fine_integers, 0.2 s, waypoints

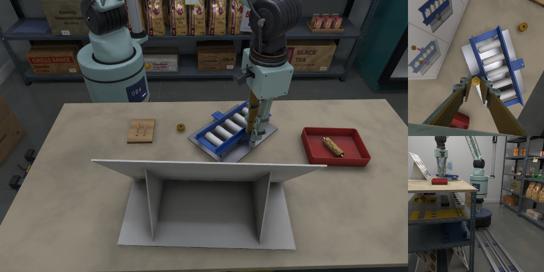R 801 -160 922, 0 0 -100, -76 65 0, 26. Base. Camera 997 -743 1495, -38 59 -71, 84 55 1
80125,-15957,92247,-13063,28562,2,2610,0,0,0

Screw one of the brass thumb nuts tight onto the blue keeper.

80111,-16002,92347,-7857,30409,3,1852,3,-2,0
